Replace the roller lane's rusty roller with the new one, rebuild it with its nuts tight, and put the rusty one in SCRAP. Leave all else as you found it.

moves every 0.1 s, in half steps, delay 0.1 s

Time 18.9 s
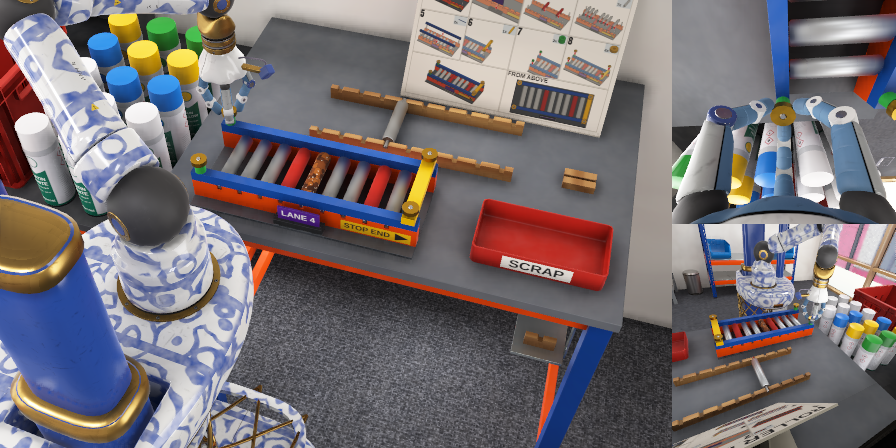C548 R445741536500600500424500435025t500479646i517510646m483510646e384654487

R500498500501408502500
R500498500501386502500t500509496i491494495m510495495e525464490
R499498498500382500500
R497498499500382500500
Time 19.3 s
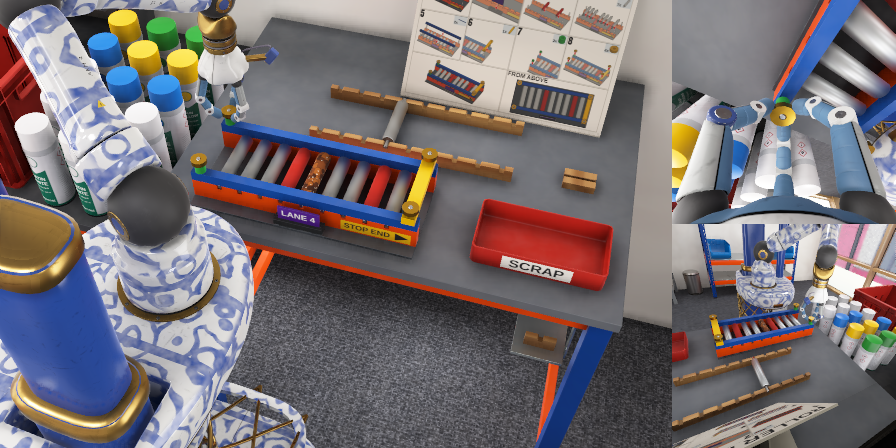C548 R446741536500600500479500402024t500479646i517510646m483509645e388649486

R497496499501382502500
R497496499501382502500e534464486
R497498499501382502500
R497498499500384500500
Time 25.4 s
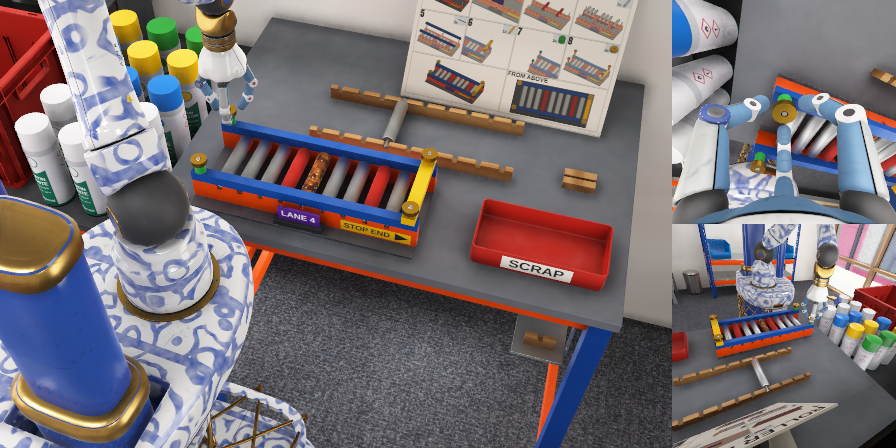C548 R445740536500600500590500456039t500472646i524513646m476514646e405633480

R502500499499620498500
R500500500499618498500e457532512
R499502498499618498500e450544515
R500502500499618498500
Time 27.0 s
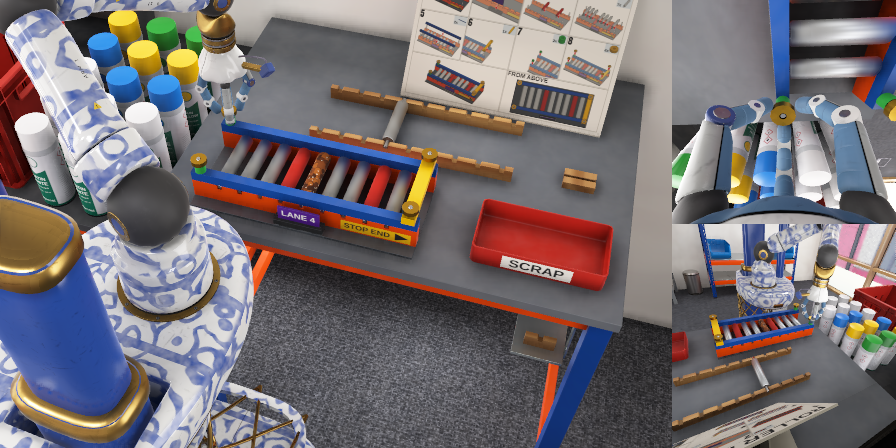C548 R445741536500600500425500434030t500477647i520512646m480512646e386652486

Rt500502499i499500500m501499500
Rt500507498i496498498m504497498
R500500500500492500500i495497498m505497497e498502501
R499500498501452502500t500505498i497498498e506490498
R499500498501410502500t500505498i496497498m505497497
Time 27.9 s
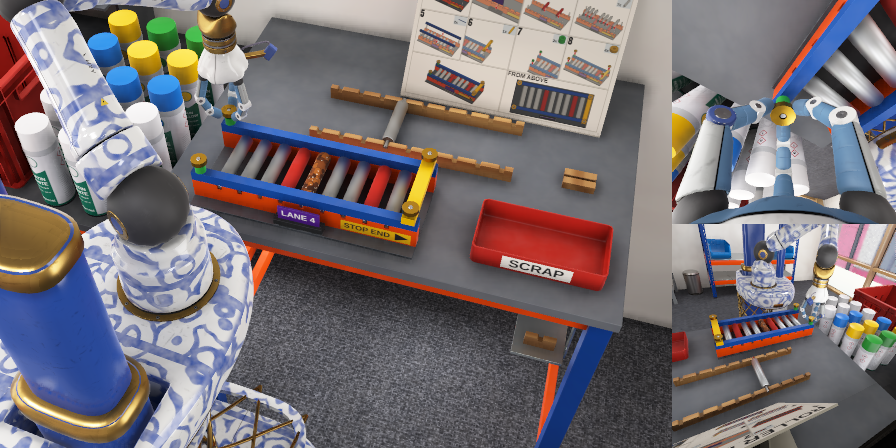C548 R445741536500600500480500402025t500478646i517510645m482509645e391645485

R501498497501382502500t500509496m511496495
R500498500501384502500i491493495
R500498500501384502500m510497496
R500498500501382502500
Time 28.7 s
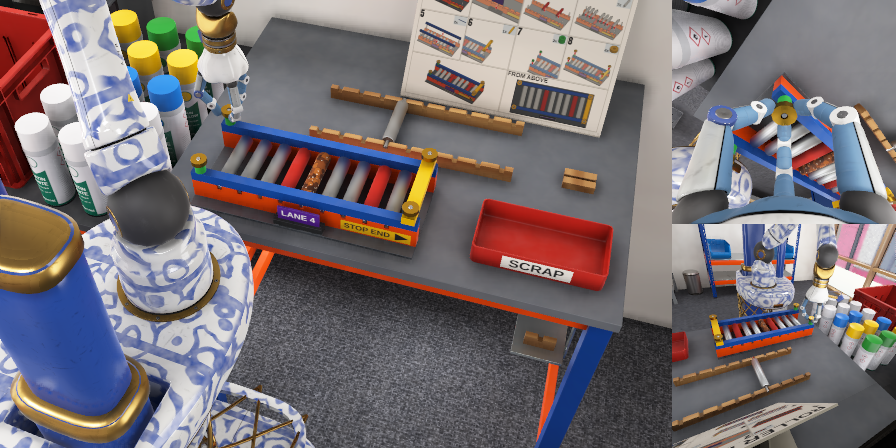C548 R445741536500600500600500508024t500480646i517511645m484510645e408632480

R500498500501382502500
R500498500501382502500
R500498500501382502500
R499498498500384500500e527490494
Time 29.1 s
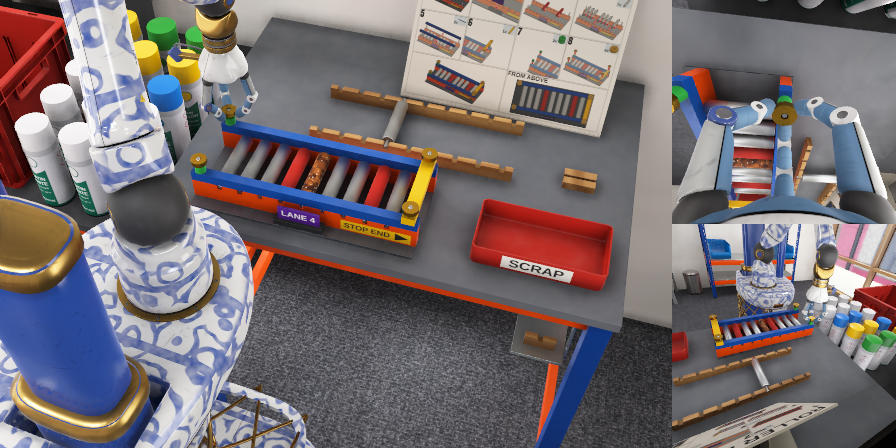C548 R446741536500600500567500575024t500480646i517511645m484510645e416628478

R499498498500382500500
R499498498498382501500
R499498498499382503500i491491495m511497495
R499498498499382503500
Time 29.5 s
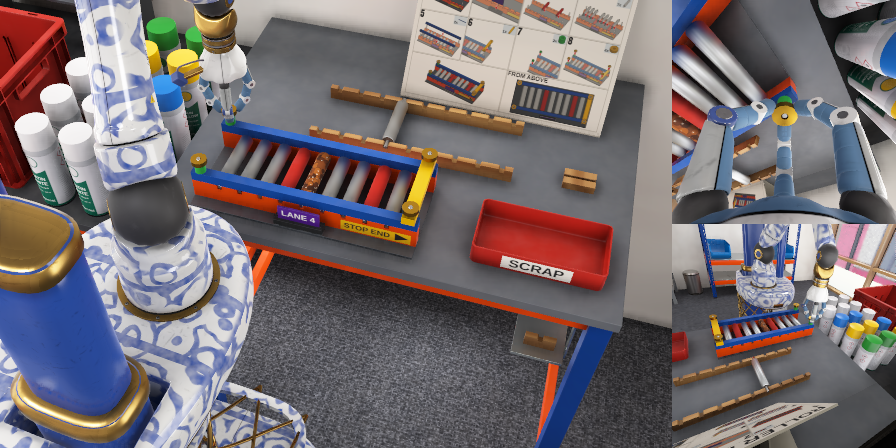C548 R446741536501600500487500599024t500480646i517512645m483510646e423626477

R499498498500384500500
R499498498500382500500e521496495
R499498498501382502500
R499498498499384503500
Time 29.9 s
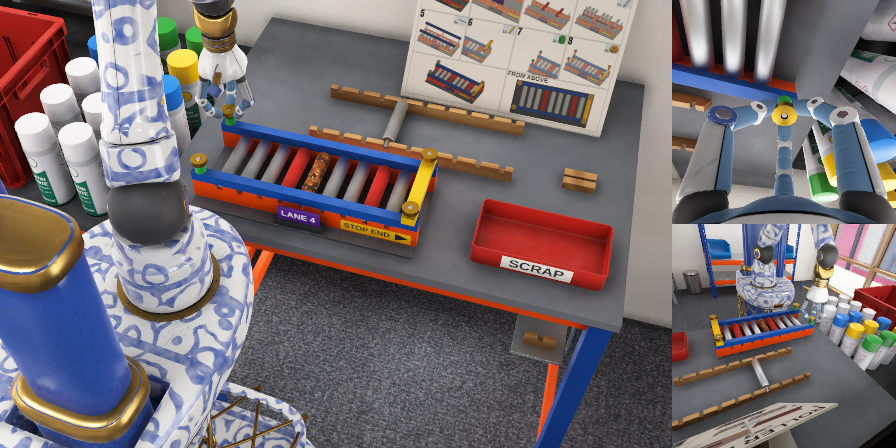C548 R446741536500600500416500554024t500480646i517511645m483510645e429625476

R501498497498384501500
R501498497500384500500m511498496
R501498497500382500500
R501498497500382500500e519498497
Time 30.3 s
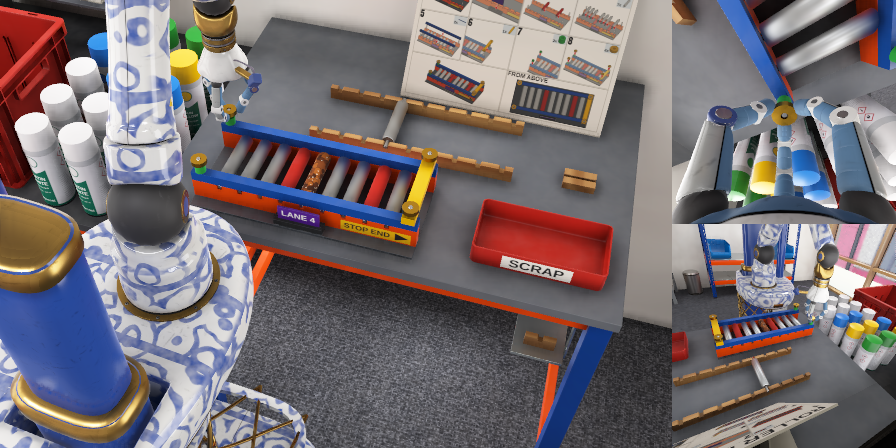C548 R445741536500600500408500461024t500480646i517511645m484510645e435625476

R501498497501384502500
R502500496501392502500
R503498498500432500500e525502495
R502498499500474500500
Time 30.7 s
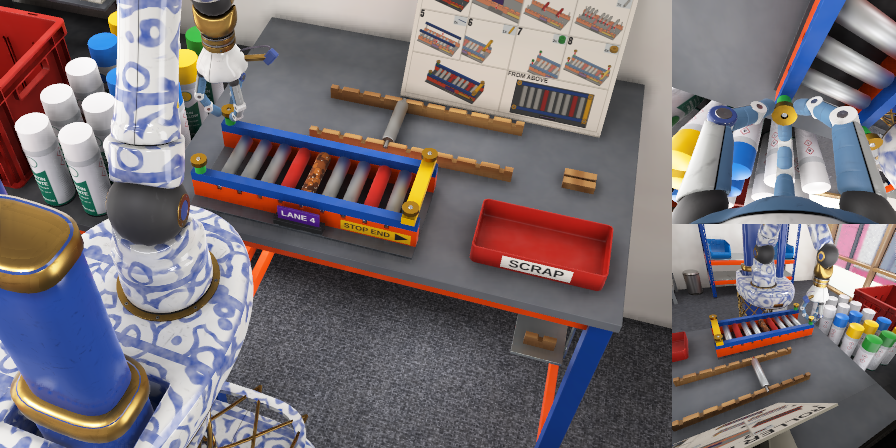C548 R445741536500600500468500405024t500480646i517511645m484511646e440624475

hold
hold
R502500499500510500500t500506498i492495497m508498497
R501498497500520500500t500502499i497498499m503499499e504500499
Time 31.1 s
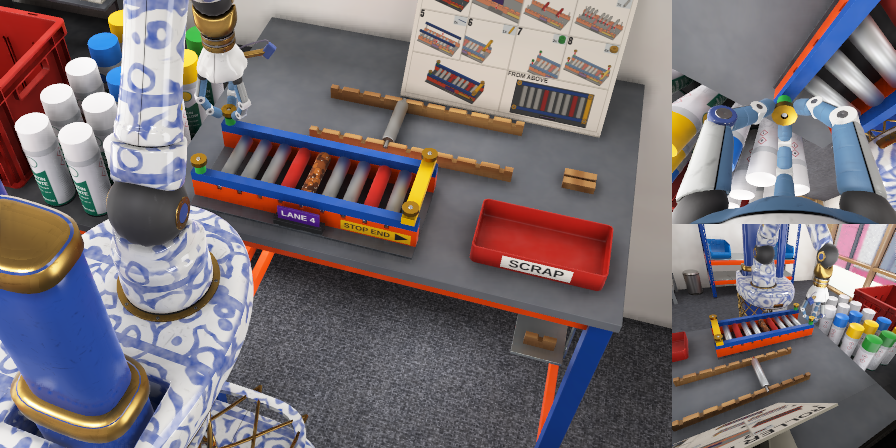C548 R445741536500600500480500402024t500480646i517511645m484511646e442625474

R499498498497536499500t500499500i501500500m499500500
R502498499497554499500t500499500i501501500
R500498500500580500500t500499500i501501500m498501500
R499496498502602499500t500498500i501502500m498501500
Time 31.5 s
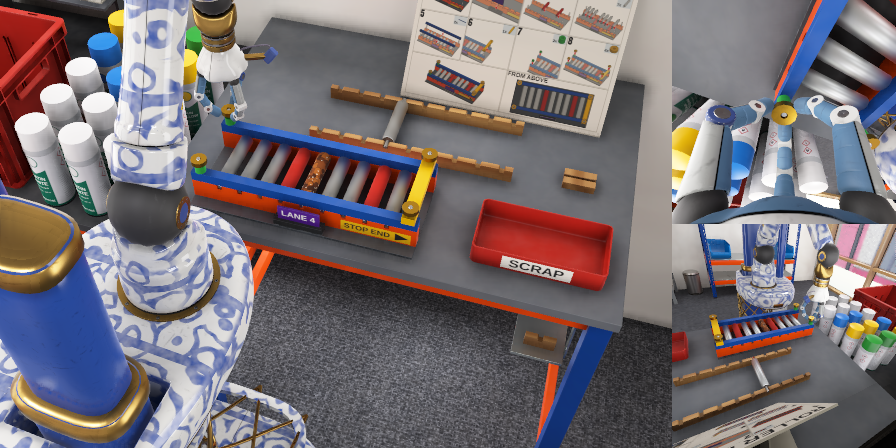C548 R445740536500600499456500410027t500478646i519511646m483511646e441625475

R499496498499612498500t500497500i503502500m497502500
R500498500499614498500t500497500m496502500
R501500502500614500500i502501500
R500500500500614500500t500498500
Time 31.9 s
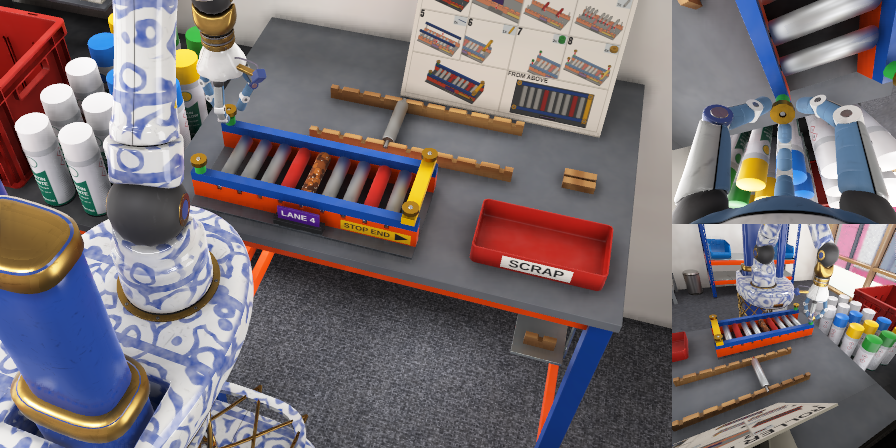C548 R445740536500600500405500468033t500475646i522513646m480513646e437624475

R500498500499614498500i501501500m498500500
R500498500499612498500t500498500
R500500500500612500500i502501500
R500500500500612500500
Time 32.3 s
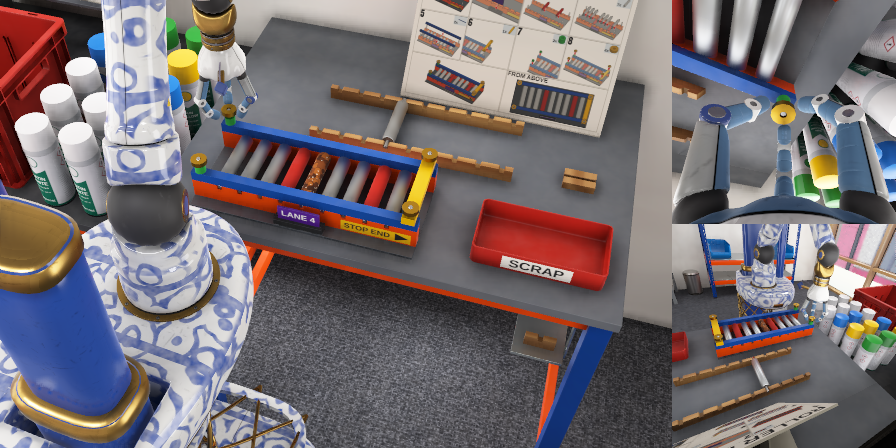C548 R445740536500600500413500550038t500473646i523514646m477514646e432624475

R500500500499612498500m499501500e469504504
R500500500499614498500
R500500500500614500500
R502500499500614500500
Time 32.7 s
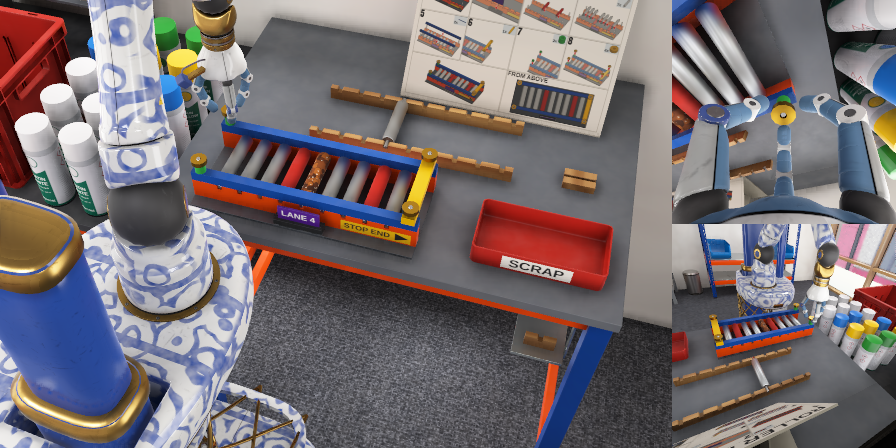C548 R445740536500600500468500595040t500472646i524514646m476514646e427625476

R501500497499612498500
R499500498499614498500e466508506
R500500500500614500500
R500500500500614500500
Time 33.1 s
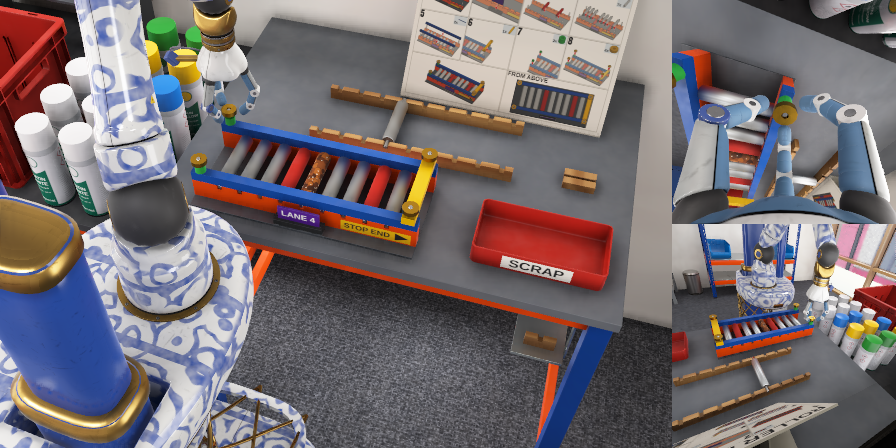C548 R445740536500600500559500581040t500472646i524514646m476514646e421626477

R500500500499612498500
R500500500499614498500
R500500500501612497500e460516505
R501500497499614498500
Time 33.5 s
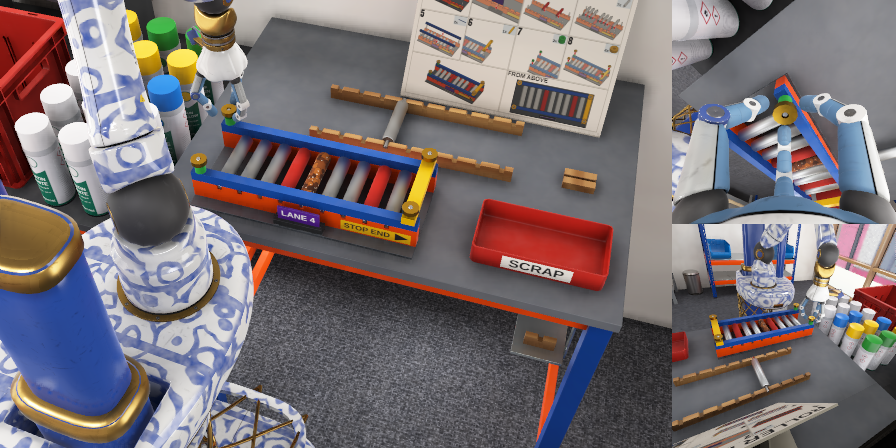C548 R445740536500600500600500509040t500472646i524514646m476514646e414629478

R500498500500614500500
R500500500500612500500
R502500499499612498500e456524510
R500500500499614498500
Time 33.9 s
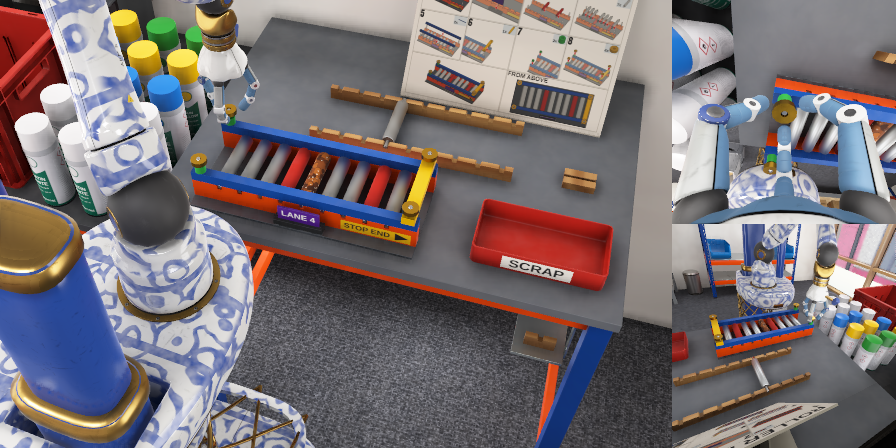C548 R445740536499600500574501433040t500472646i524514646m476514646e406632480

R500502500499614498500
R502504499499614498500e456536513
R500504500499614498500e451544516
R498502501500606500500
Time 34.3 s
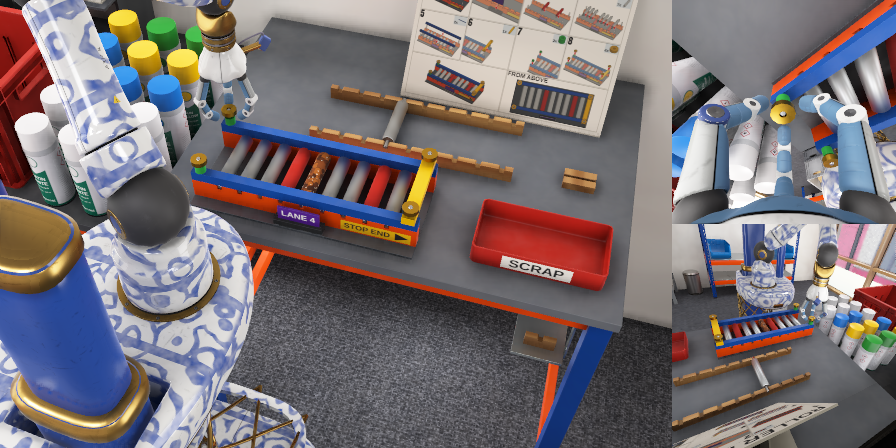C548 R445740535500600500498500400040t500472646i524514646m476514646e397639482

R500502500500566500500
R502500499500524500500
hold
R500500500
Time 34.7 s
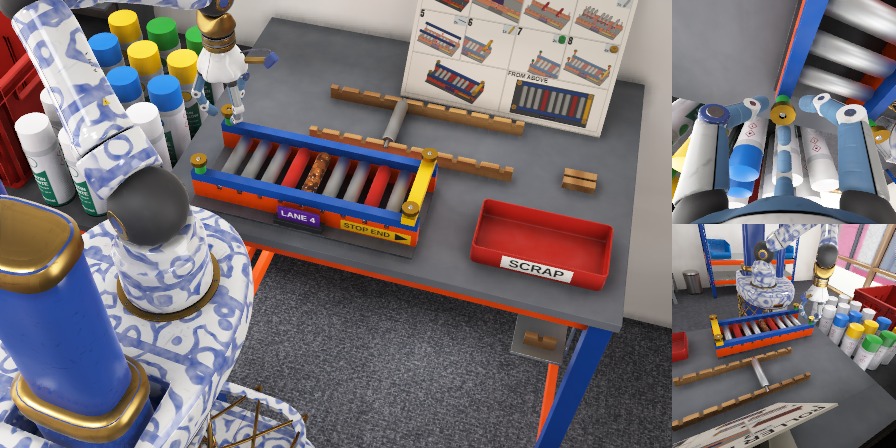C548 R445740536500600500449500414040t500472646i524514646m476514646e392644484

Rt500502500i499499500m501499500
Rt500505500i494496500m506496500
Ri492495500m507495500
Rt500505500i497498500m503498500
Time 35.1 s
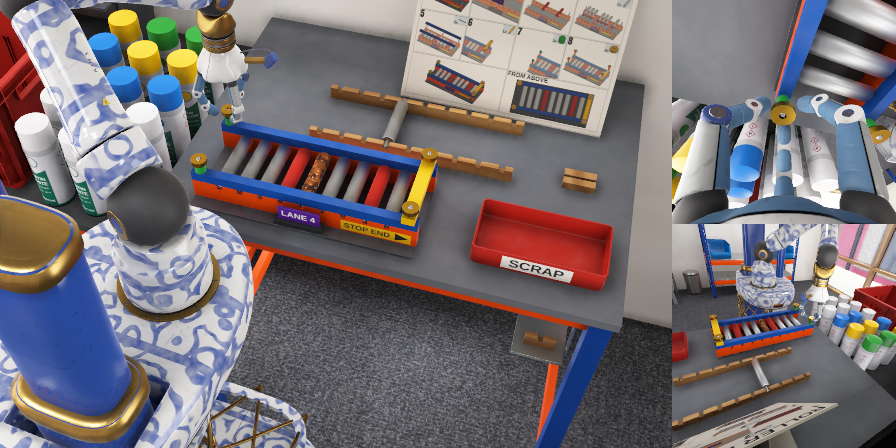C548 R445740536500600500450500414036t500474646i523513646m477513646e392644484

Rt500505500i497498500m503498500
Rt500502499i498499499m502499499
Rt500504498i494496498m506497498
Ri495497498m505497498
R500500500500492500500t500505498i494497498m505497498
R500500500500452500500t500506498i493496497m506497497
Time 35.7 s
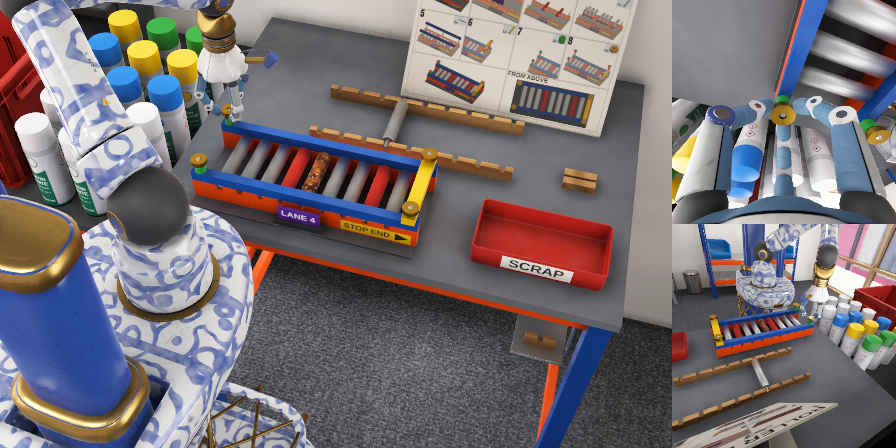C548 R445740536500600500450500414025t500478646i518510646m483510646e392644484

R500500500500408500500e523476492
R499498498501388502500m507497497
R499498498501382502500t500507497i492494496m508496497
R500500500501382502500t500508496i491494495m508495496
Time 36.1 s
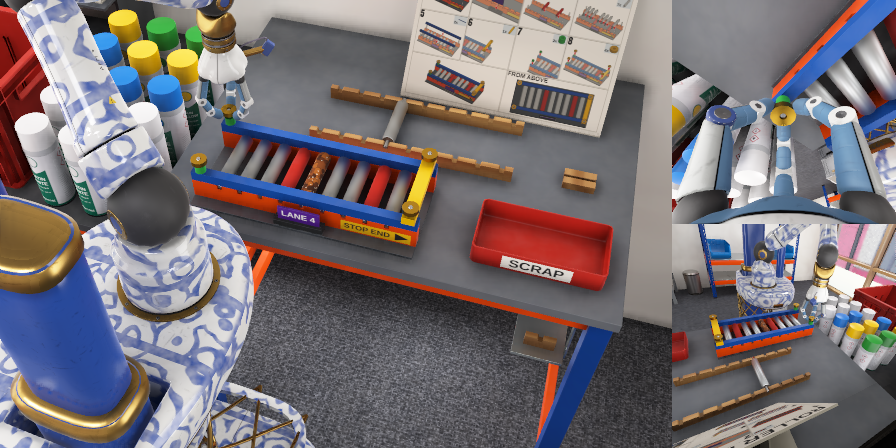C548 R445741536500600500492500400025t500479646i517510646m483509645e396640483

R498498501500382500500i490494495m509495496
R497498499500382500500e534476489
R497498499501382502500
R497498499501382502500t500507497
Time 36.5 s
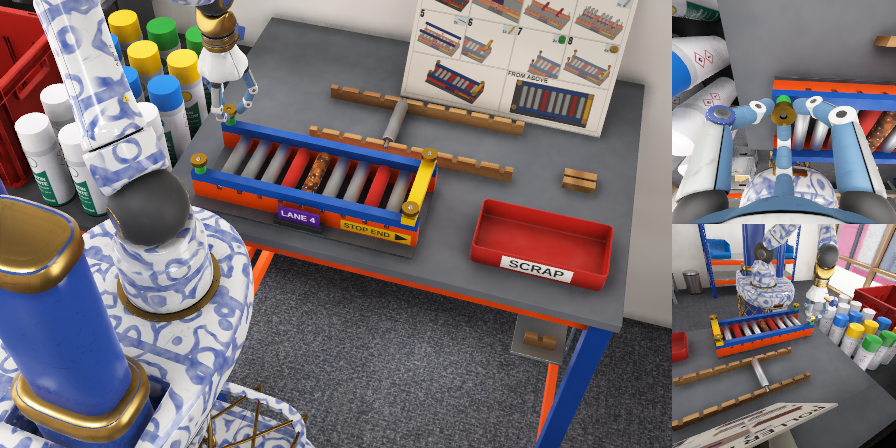C548 R446741536500600500579499438024t500479646i517510646m484510645e405634481

R499498498501382502500
R499498498501382502500
R499498498499382503500e533486492
R497498499498384501500
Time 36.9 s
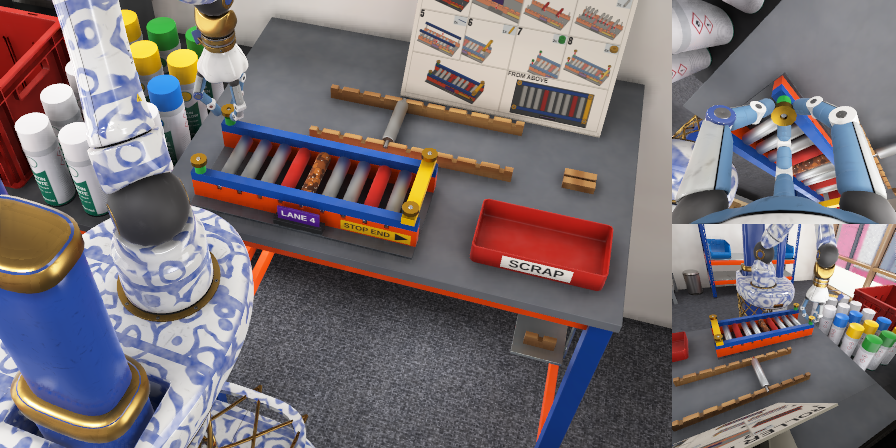C548 R446741536500600500598500521024t500479645i517510646m484510646e414629479

R497500499500384500500
R499498498501382502500
R499498498499382503500i491493495m510494495
R499500498499382503500
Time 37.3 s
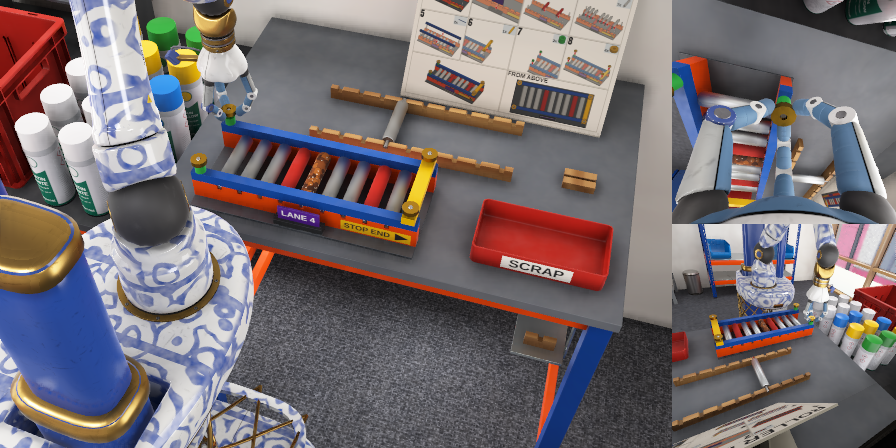C548 R445740536500600500547499588024t500479645i517510646m483510646e420627477

R499500498498384501500
R499498498500382500500e524494496
R499498498501382502500
R501498497501382502500
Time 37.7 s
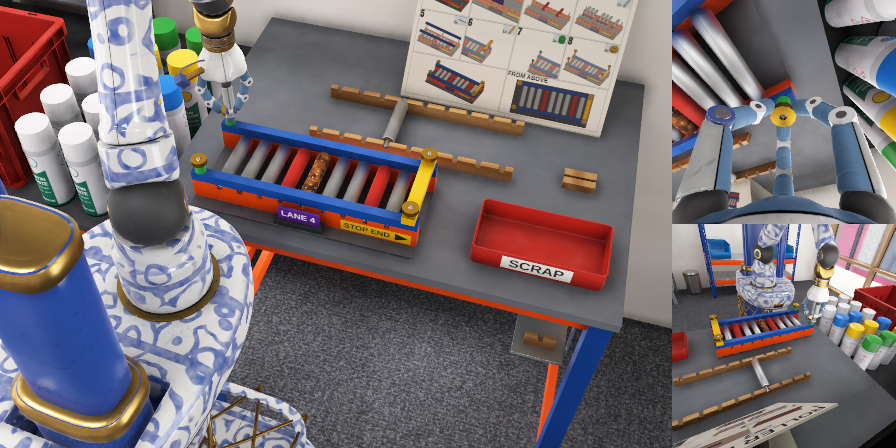C548 R445740536500600500464500593024t500479645i516510645m482509646e427625476

R502498499498382501500
R500500500500382500500
R500500500500382500500
R500498500501382502500e519500497
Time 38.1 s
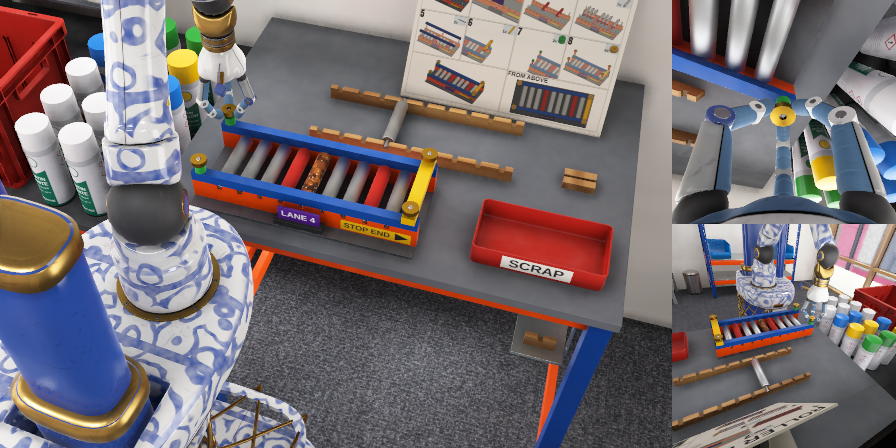C548 R445740536500600500409500542024t500479646i517509645m483509646e433624476

R500498500499384503500
R500498500500384500500
R500500500500384500500
R500500500501382502500
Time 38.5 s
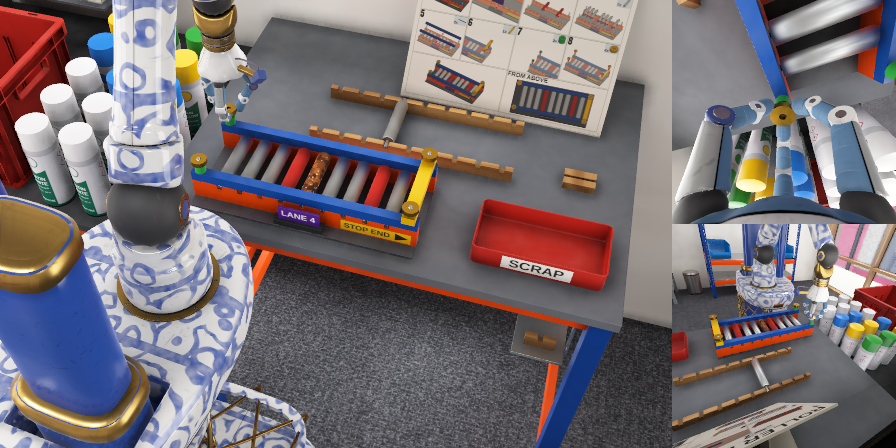C548 R445740536500600500414500448024t500479646i517509645m483509645e438624475

R500500500501390502500
R500498500500430500500
R500498500500474500500
hold
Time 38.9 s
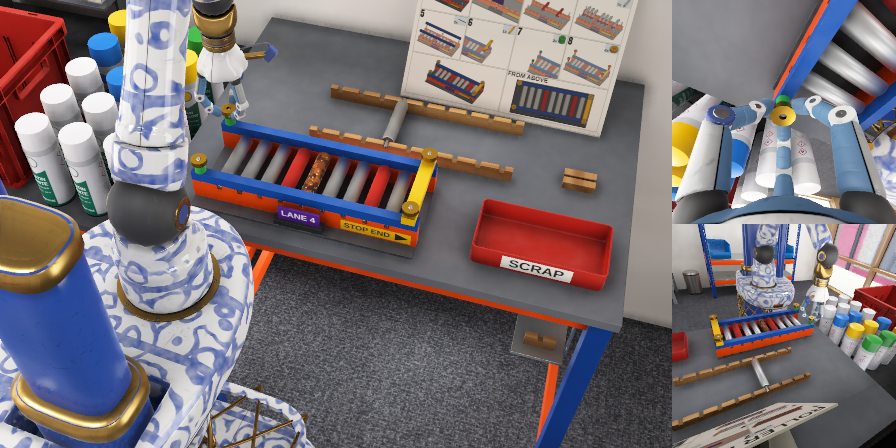C548 R445740536500600500471500404024t500479646i517509645m483509645e443625474

Rt500504499i494497497m506496497
R498496501
R500480500
R501462502i493497497
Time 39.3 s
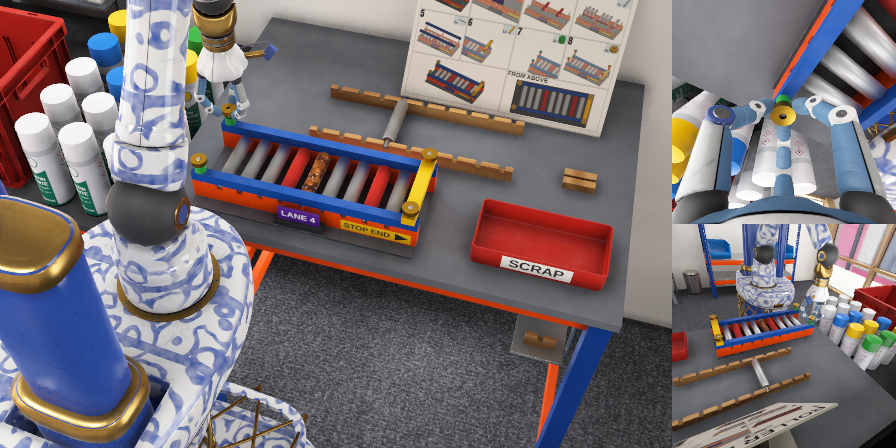C548 R445740536500600500472500404025t500478646i518509645m483509645e443624474

R502460506500502500500
R503470515500508500500
R506486530500522500500
R511500545500538500500
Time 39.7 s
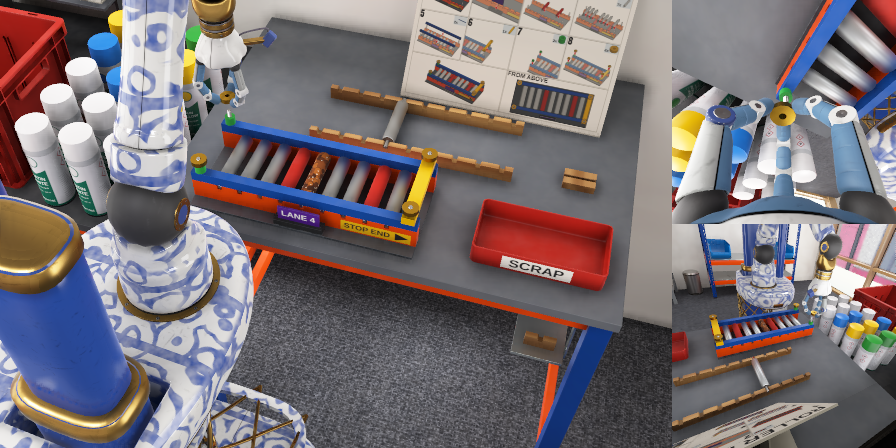C548 R445733537500600500470500405025t500478646i518509645m483509645e442623471

R515514565500556500500
R517526578500570500500t500506498i492497497m507495497e493546568
R519536586500580500500t500507497i491496496m508494495e488556576
R520540590502586499500t500508497i490495496m510494495
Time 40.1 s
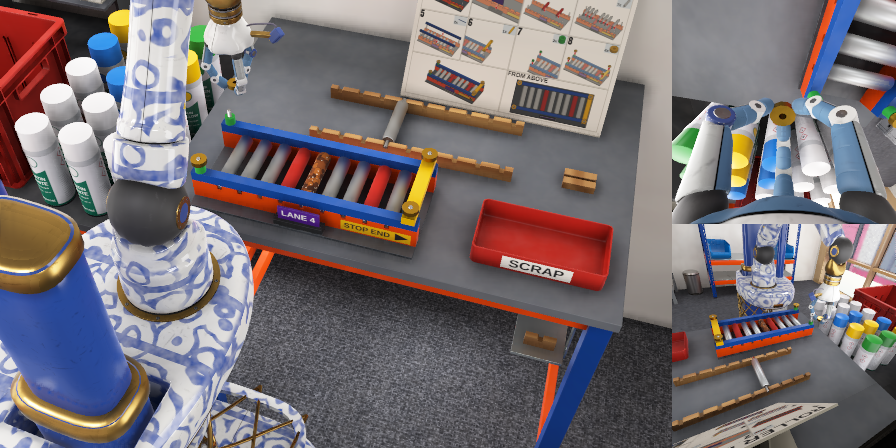C548 R448735550500600500436499423024t500478646i517509645m483509645e442629482

R520542590501586497500
R522546589501586497500
R522548589502586499500
R521550588503586498500
